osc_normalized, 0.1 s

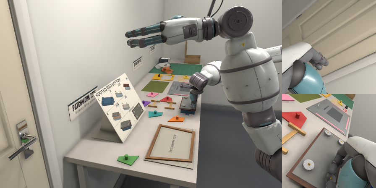R 687 -291 47, 0 0 -100, 1 -100 0, 8, tips 20 37 133, 26 75 136, 9 56 78. L 840 366 587, 89 -45 -9, -43 -88 19, 119, tips 21 14 152, 30 -130 154, 6 -130 154. Base. Camera 672 1017 636, 26 -89 -36, -96 -28 -1

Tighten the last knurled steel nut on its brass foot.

[0.000, 0.000, 0.000, 0.000, 0.000, 0.000, 1.00, -0.030, -0.050, 0.022, -0.006, 0.044, 0.022, 0.000, 0.000, 0.000, 0.000, 0.000, 0.000, 0.000, 0.000, 0.000, -1.00, 0.000, 0.000, 0.000, 0.000, 0.000, 0.000, 0.000, 0.000, 0.000, 0.000, 0.000, 0.000]
